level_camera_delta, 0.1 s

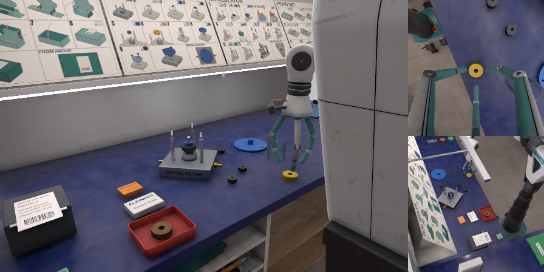R 251 356 732, 0 100 0, 18 0 98, 54, tips 0 -33 199, 29 17 199, -29 17 199. Base. Camera 408, -1 35 94, 100 2 0

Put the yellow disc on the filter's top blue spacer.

R500510500500500500501t500501500i500500500m500500500 B500500500
